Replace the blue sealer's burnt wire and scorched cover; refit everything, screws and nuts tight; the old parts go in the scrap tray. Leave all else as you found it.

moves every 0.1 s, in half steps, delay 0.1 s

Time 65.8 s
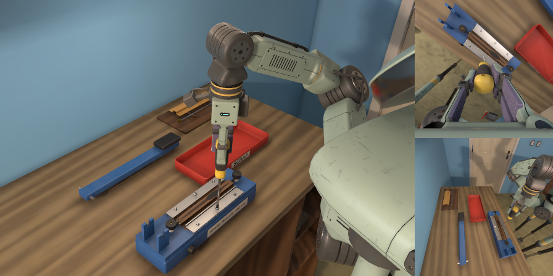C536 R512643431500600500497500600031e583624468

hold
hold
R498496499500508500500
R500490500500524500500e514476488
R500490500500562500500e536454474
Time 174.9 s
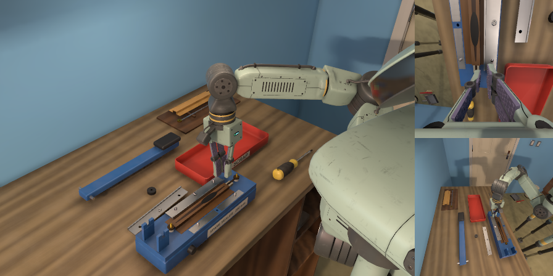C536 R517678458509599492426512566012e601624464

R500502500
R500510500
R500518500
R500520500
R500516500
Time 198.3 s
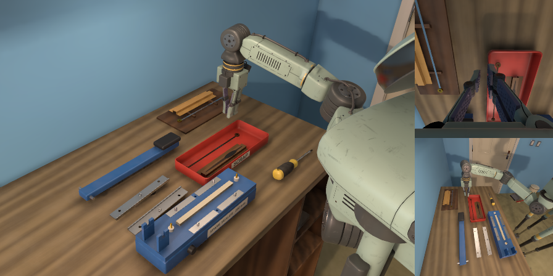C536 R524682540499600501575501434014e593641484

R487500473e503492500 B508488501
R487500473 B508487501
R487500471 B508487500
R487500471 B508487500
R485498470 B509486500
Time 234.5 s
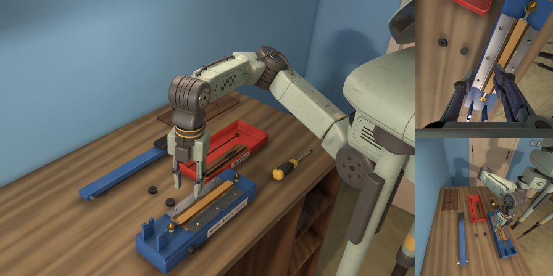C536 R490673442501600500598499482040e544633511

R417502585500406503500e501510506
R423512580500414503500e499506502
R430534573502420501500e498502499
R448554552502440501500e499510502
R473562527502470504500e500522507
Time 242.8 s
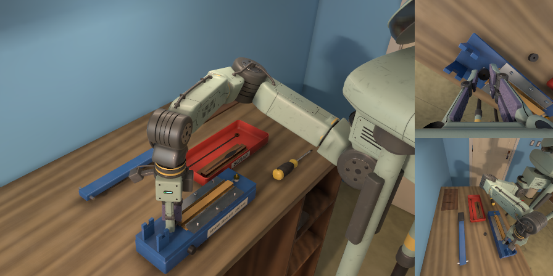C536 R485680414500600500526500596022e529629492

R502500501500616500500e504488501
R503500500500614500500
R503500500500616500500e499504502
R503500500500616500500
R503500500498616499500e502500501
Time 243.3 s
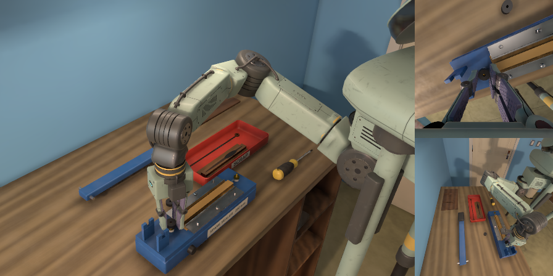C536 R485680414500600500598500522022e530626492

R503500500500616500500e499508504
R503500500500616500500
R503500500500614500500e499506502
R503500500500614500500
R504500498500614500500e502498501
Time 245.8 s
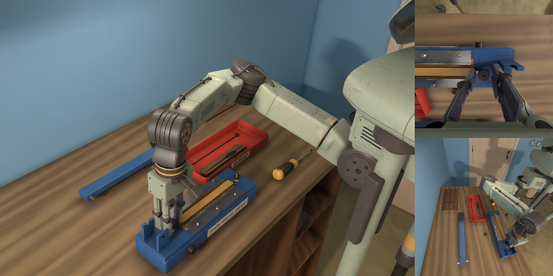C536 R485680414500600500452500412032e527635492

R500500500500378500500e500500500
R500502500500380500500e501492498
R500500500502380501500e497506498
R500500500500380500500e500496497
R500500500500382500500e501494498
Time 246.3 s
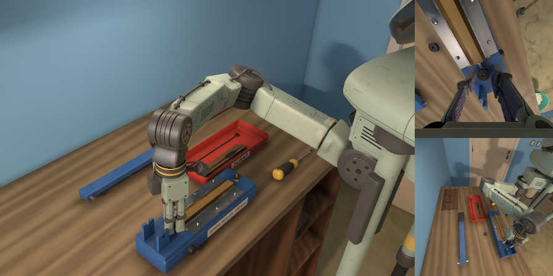C536 R485680414500600500559500419032e527636492

R500500500500380500500e497506498
R501500498500380500500e502496501
R500500500500380500500e502496501
R500500500500380500500e498504499
R500500500500380500500e502498501
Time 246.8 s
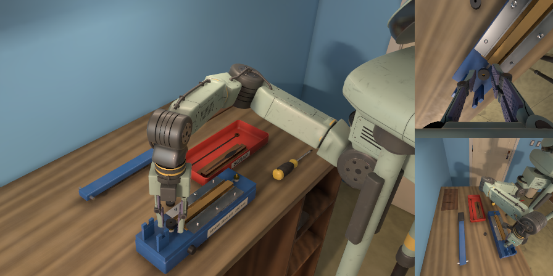C536 R485680414500600500598500518032e527636492

R500500500500380500500e500500500
R500500500500378500500e500500500
R500500500500378500500e502496501
R500500500500380500500e500504503
R500500500500382500500e500500500
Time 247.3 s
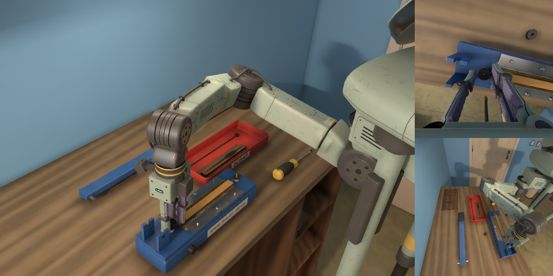C536 R485680414500600500527500596032e527636492

R500500500500378500500e502496501
R500500500500396500487
R500500500500480500500e502498501
R500500500500568500500
R500498500500612500500e512470504
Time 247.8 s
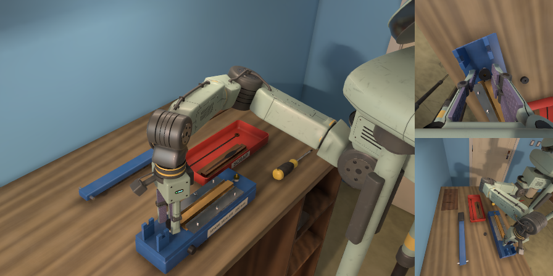C536 R485680414500600500467500594025e527635492

R500500500500618500500
R500500500500620500500e513466499
R500500500500622500500
R500500500500618500500
R500500500500620500500e503492500
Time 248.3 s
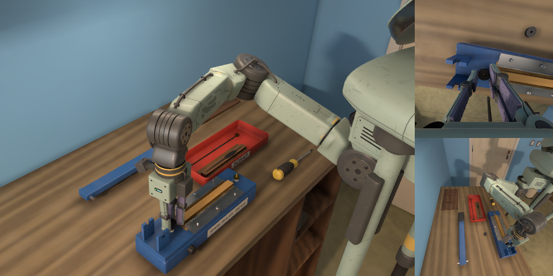C536 R485680414500600500570500572022e530627492

R502500501500620500500
R502500501500620500500e499504502
R503500500500618500500
R503500500500618500500e497504498
R503500500500620500500
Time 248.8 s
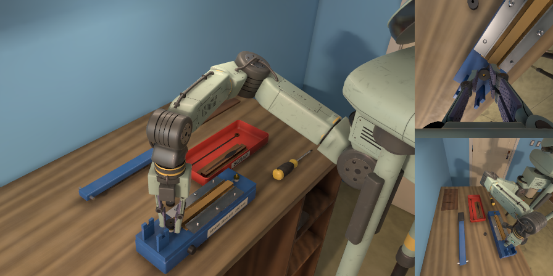C536 R485680414500600500595500469022e530627492

R503500500498622499500e498502499
R501500498498622499500e498502499
R501500498498620499500
R501500498500622500500e497504498
R501500498500618500500
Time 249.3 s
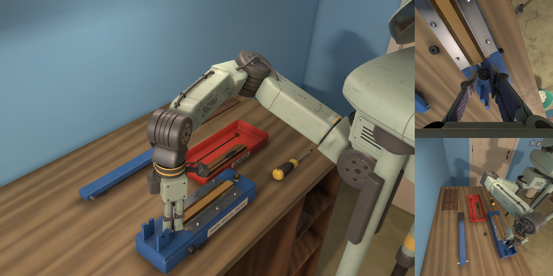C536 R485680414500600500513500401022e530626492

R501500498498620499500e497506500
R501500498498618499500
R501500498500620500500e499504502
R501500498500620500500
R500500497500620500500
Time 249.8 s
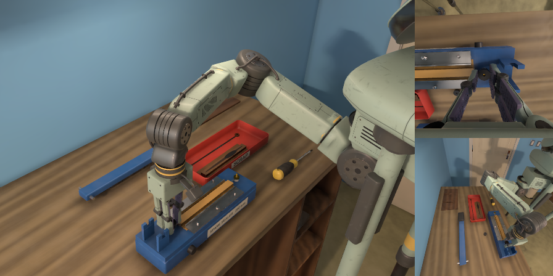C536 R485680414500600500416500446022e530626492

R500500497500610500500
R500500497499572502500
R500500497499526502500
hold
hold
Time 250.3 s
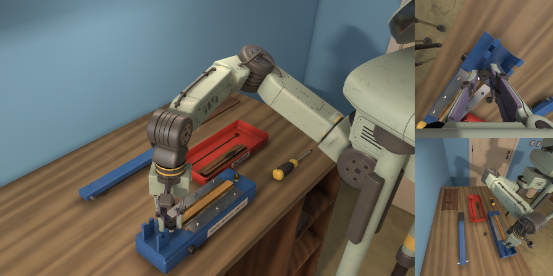C536 R485680414500600500400500508022e532622492

R500500497500448500510
R500500497500398500500e488532503
R500500500500378500500
R499500502500380500500e489534505
R500500500500380500500
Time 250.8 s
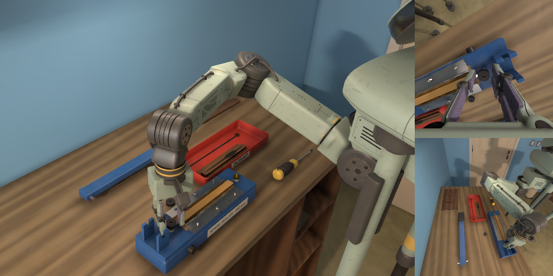C536 R485680414500600500418500442032e529630492

R500500500500378500500e489534502
R500500500500382500500
R500500500500380500500e491526499
R500502500500380500500e500500500
R500500500500380500500e501492498
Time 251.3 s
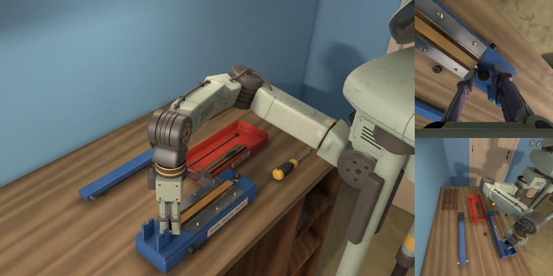C536 R485680414500600500517500401032e527636493

R500498500500378500500
R498500499500380500500e500496497
R500502500500380500500e503490500
R502500501502380501500e497506498
R500500500500380500500e502496501
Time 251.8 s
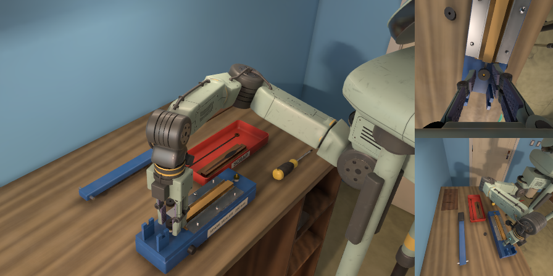C536 R485680414500600500596500473032e527637492

R498500499500382500500e503494502
R500498500500380500500
R500500500500380500500e500500500
R499502502500380500500e503492502
R502500501500382500500e499506502
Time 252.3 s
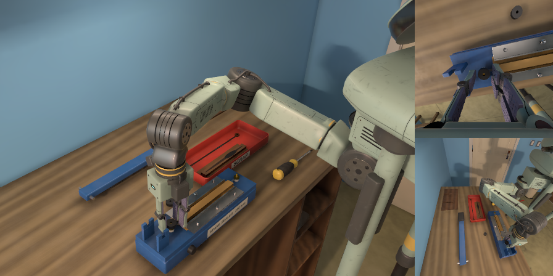C536 R485680414500600500566500575032e527636492

R501500498500380500500e502496501
R500500500500378500500e501494498
R500498500500380500500
R500500500500396500487e492522497
R500502500500480500500
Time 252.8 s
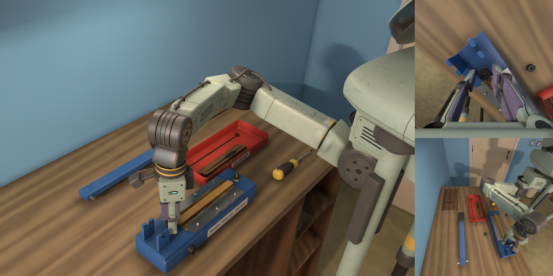C536 R485680414500600500463500593032e526639492

R500500500500568500500e506482502
R500500500500612500500
R501500498500622500500e512468504
R501500498500620500500
R501500498500620500500e511466498
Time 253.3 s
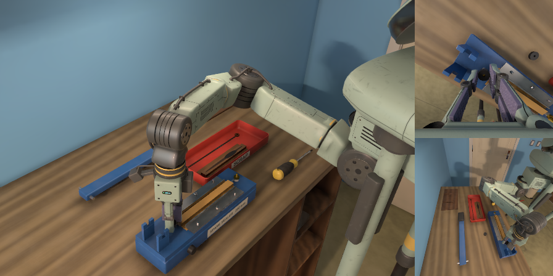C536 R485680414500600500532500595022e528633492

R501500498500620500500
R501500498500618500500e514464498
R501500498500618500500e506484499
R501500498500618500500
R501500498498622499500e502500504
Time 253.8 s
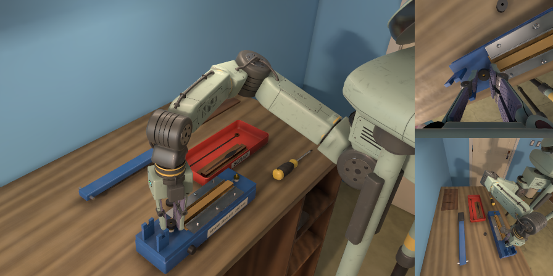C536 R485680414500600501599500514022e530626492

R501500498497622500500e499504502
R501500498500620500500
R501500498500622500500e498504499
R501500498500618500500
R501500498500618500500e497506500
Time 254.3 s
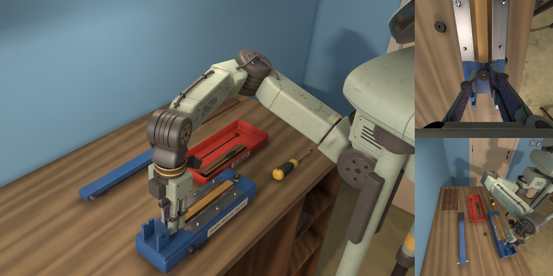C536 R485680414500600500554500416022e530626492

R500500497500620500500
R500500497499620502500e500502500
R501500498499622502500e500504503
R500500500500620500500
R500500500500620500500e500502503
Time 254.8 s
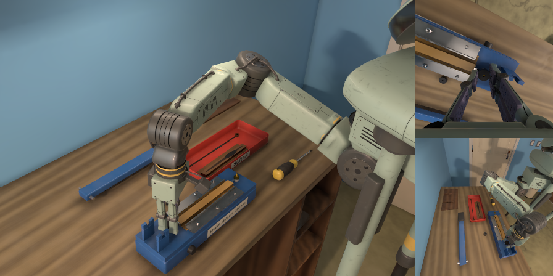C536 R485680414500600500449500414022e530625492

R500500500500622500500
R500500500500618500500e500500500
R500500500500614500500
R500500500500570500500e502498501
hold
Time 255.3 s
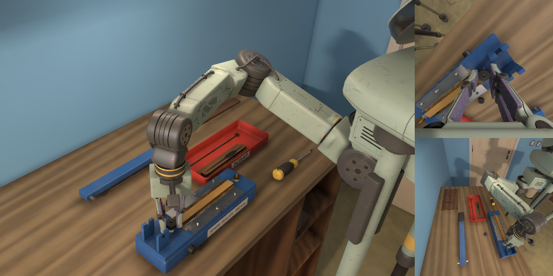C536 R485680414500600500400500502022e531625492

R500500500500504500500
hold
hold
R500500500500450500510
R500500500500400500500
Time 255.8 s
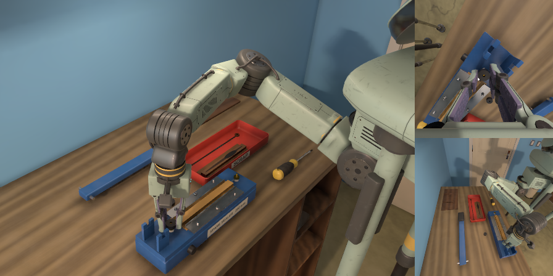C536 R485680414500600500400500493024e530627492

R500500500500382500500e491532506
R500500500500382500500
R500500500500380500500
R500500500500380500500e490528497
R500500500500380500500e494516498
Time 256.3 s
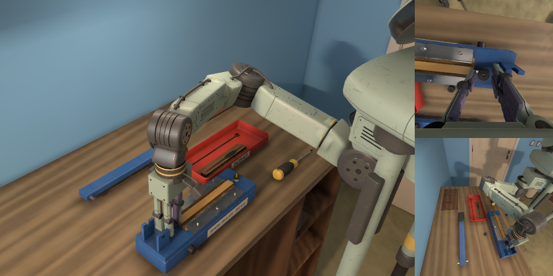C536 R485680414500600500462500408032e527636493

R501500498500378500500e501494498
R500500500500382500500e500500500
R500500500500382500500e497506498
R500500500500380500500e502496501
R500500500500380500500e500498500
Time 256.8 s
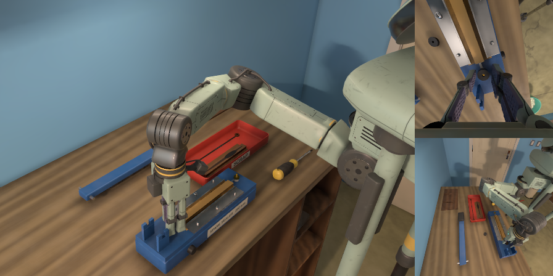C536 R485680414500600500568500426032e527636492

R500500500500382500500e497510500
R500502500500380500500e502498501
R500500500500380500500e502498501
R500498500500380500500e500502500
R500500500500380500500e503494502
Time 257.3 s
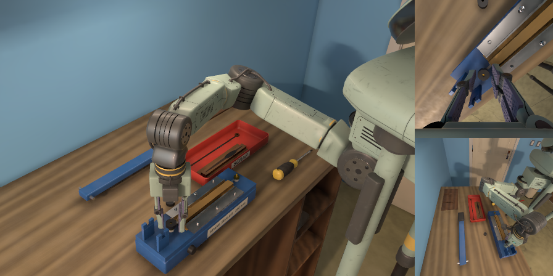C536 R485680414500600500596500527032e527637492

R500500500500378500500e500500500
R500500500500380500500e498502499
R500500500500382500500e502496501
R500500500499380502500e500504503
R500500500500378500500e500500500
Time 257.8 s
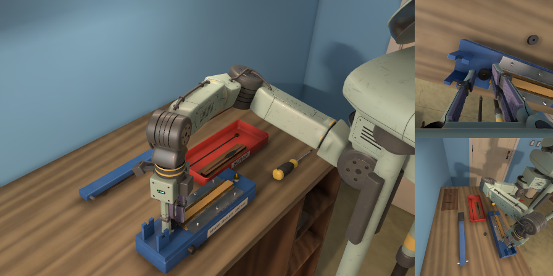C536 R485680414500600500516500599032e527637492

R500500500500380500500e503494502
R500500500500396500487
R500500500500480500500e500500500
R500500500500570500500e507478500
R500500500500612500500
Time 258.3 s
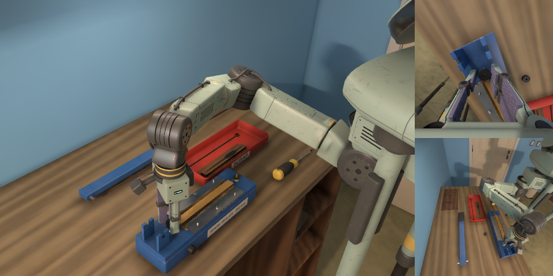C536 R485680414500600500477500597023e527635492

R500500500500618500500e510468500
R500500500500622500500
R500500500500622500500e512464497
R500500500500622500500
R502500501500622500500e503492500
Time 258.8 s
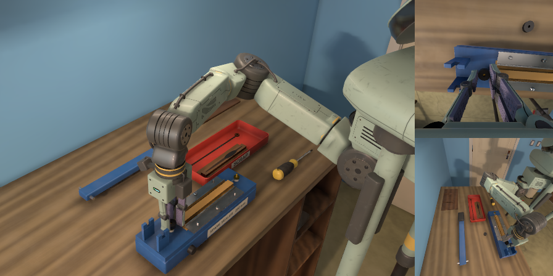C536 R485680414500600500577500564022e530626492

R502500501500620500500
R503500500500618500500e500502500
R503500500500620500500
R503500500498622499500e500502500
R503500500498620499500e499504502
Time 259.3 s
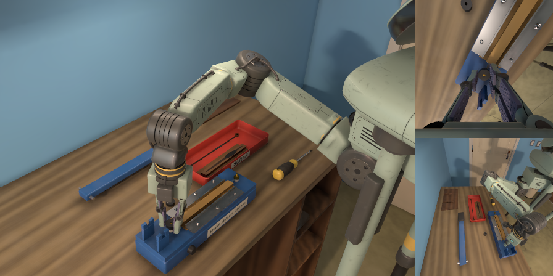C536 R485680414500600500591500458022e530626492

R501500498500618500500e498508503
R501500498500622500500e497506500
R501500498500622500500
R501500498498620499500e498502499
R501500498498618499500
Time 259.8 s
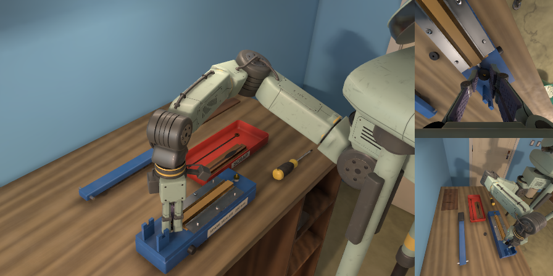C536 R485680414500600500502500400022e530626492

R501500498500622500500e497508500
R501500498500622500500
R500500497500618500500e497506500
R500500497500618500500
R500500497499622502500
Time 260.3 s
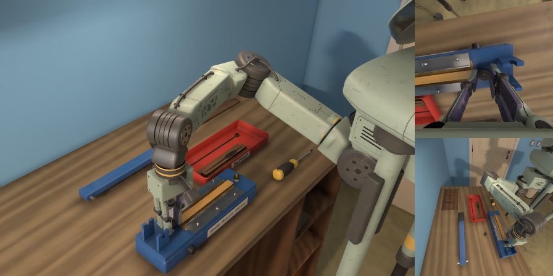C536 R485680414500600500411500455022e530626492

R500500497499612502500
R500500497500568500500
R498500499500526500500
hold
hold
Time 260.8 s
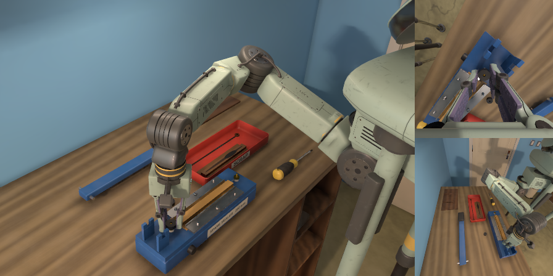C536 R485680414500600500400500507022e531623492

R498500499500452500510
R498500499500404500509e489530505
R500500500500384500500
R500500500500384500500e489532505
R500500500500384500500
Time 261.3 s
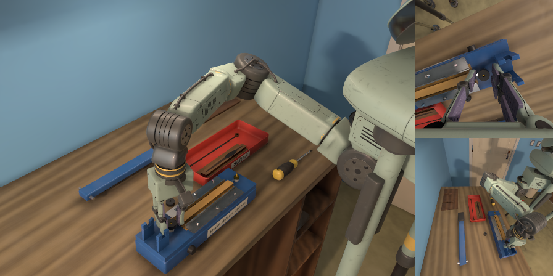C536 R485680414500600500425500434031e529630492

R500500500500386500500e490530500
R500500500500384500500
R500500500500384500500e491526499
R500500500500384500500e497508500
R500500500500386500500e501492498
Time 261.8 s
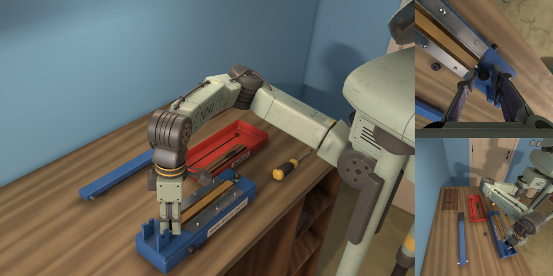C536 R485680414500600500522500402031e527636493

R500500500502384501500
R500500500500384500500e497506498
R500502500500384500500e501492498
R500500500500386500500e500498500
R501500498500384500500e500500500
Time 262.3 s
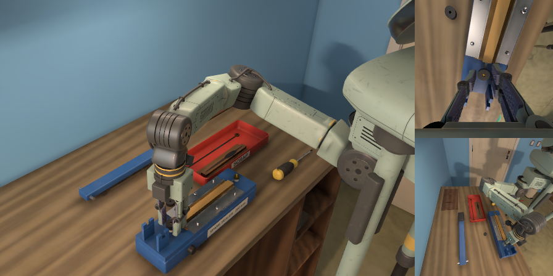C536 R485680414500600500597500475031e527636492

R500500500500384500500e501494498
R500500500500386500500e500502500
R500500500500384500500e497510500
R500500500500382500500e502496501
R500500500500384500500e502498501
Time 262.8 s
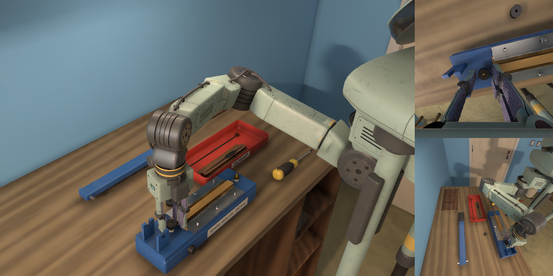C536 R485680414500600500568500573031e527636492

R500500500500382500500e500500500
R500500500500384500500e502496501
R500500500500384500500e498502499
R500500500500386500500
R500500500500386500500e493526500
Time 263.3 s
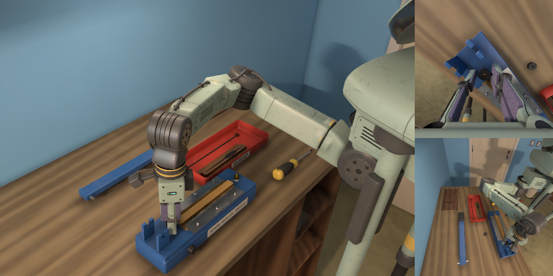C536 R485680414500600500466500594031e526638492

R500500500500394500468
R500500500500432500500e499510502
hold
hold
R500500500500500500500
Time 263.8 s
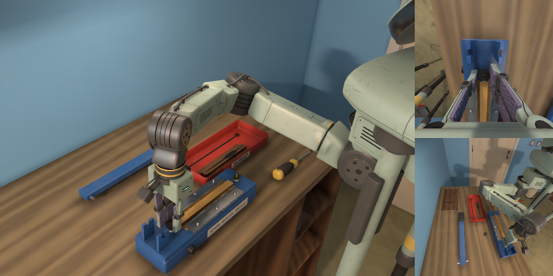C536 R485680414500600500424500565023e525641492

hold
hold
hold
hold
hold
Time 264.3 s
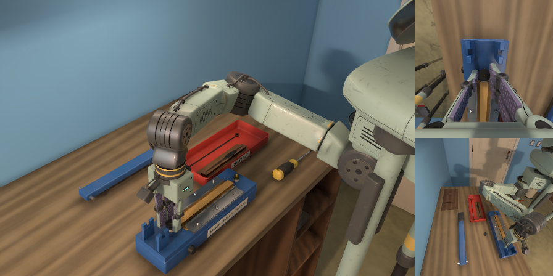C536 R485680414500600500424500565022e525641492

R500500500500546500500
R500500500500594500500e506480502
R500500500500610500500
R500500500500612500500e507474500
R502500501500614500500
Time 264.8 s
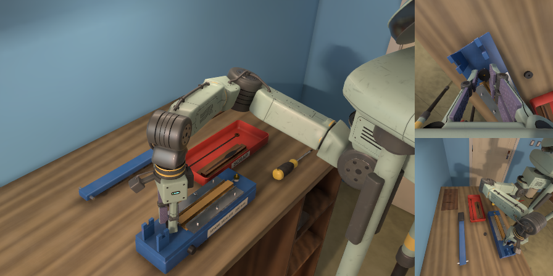C536 R485680414500600500489500599022e527636492

R502500501500614500500e510470503
R503500500500612500500
R503500500500610500500e511468498
R503500500500612500500
R503500500500612500500e512466497
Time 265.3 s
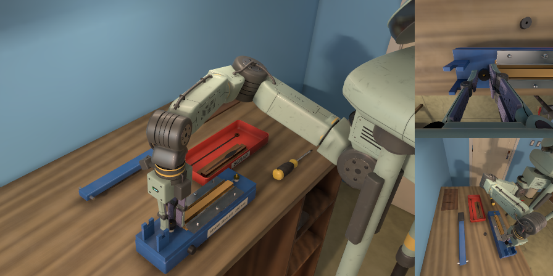C536 R485680414500600500580500560022e529629492

R503498500498612499500e507482500
R503498500500610500500e502498501
R501498498500614500500
R502498497500612500500e499504502
R502498497500610500500
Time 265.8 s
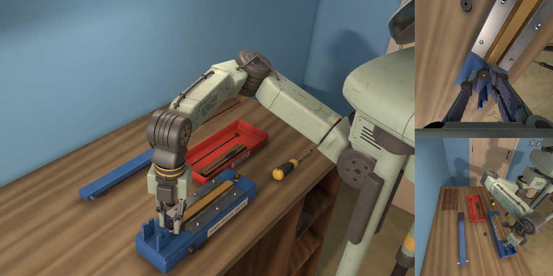C536 R485681414500600500592500460022e530626492

R502498497500612500500e497508500
R502498497499610502500
R502498497499610502500e499504502
R501498498500610500500
R500498497500610500500
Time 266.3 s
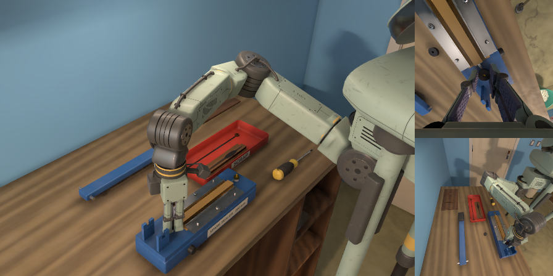C536 R485681415500600500512500401022e530626492

R500498497500612500500e498504499
R500498497500608500500
R500498497500592500500e500498500
R500498497499572502500e494514501
R500498497499564502500
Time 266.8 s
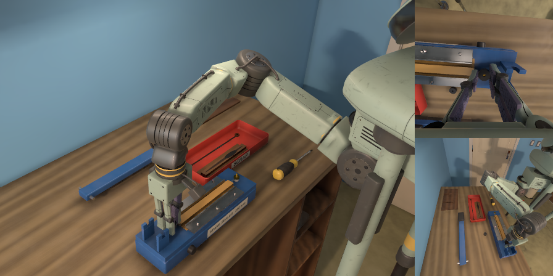C536 R485681414500600500430500429022e530627492

R500498497500562500500
R500498497500566500500
R498498499500562500500
R500498500499548502500
R499498502499532502500
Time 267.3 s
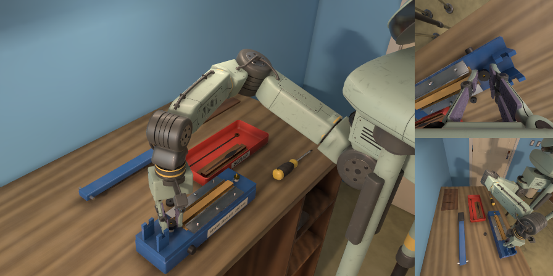C536 R485681414500600500404500473022e531625492

R500498500500524500500
R500498500500524500500
R500498500500524500500e496510502
R500500500500498500500e500500500
hold
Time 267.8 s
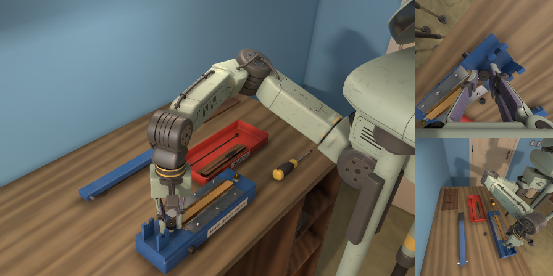C536 R485681414500600500401500487022e531625492

hold
hold
hold
R500500500500498500511
hold
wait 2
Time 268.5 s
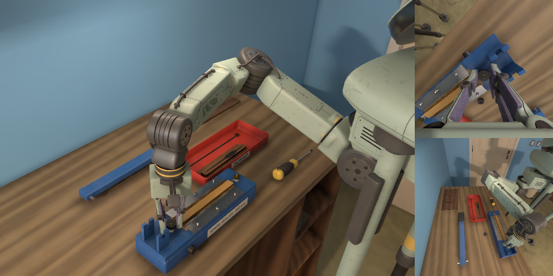C536 R485681414500600500401500485029e531624492

R500498500
R500474500
R500446503500496500507
R501436513500474500500
R497446528500446500500
